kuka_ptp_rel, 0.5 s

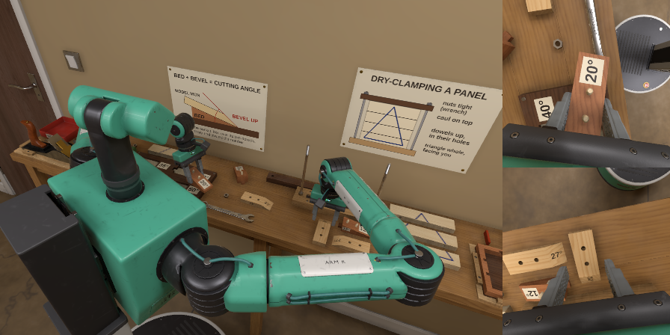R joints 95 49 -97 106 -88 86 -143, 569 -238 83, -1 0 -100, -35 94 0, 54. L joints 72 65 -70 136 91 -86 160, 404 224 94, 1 -22 -97, -100 -1 -1, 43. Torso joints 599. Base. Camera -155 -550 885, 59 52 -62, 68 -74 2

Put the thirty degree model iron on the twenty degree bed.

R: PTP_REL {A1 -0.33, A2 0.03, A3 -0.06, A4 -0.49, A5 -0.12, A6 -0.52, A7 -0.96}
L: PTP_REL {A1 -4.35, A2 21.08, A3 -1.90, A4 4.39, A5 -1.55, A6 9.57, A7 1.51}
L: GRIP(33.3)
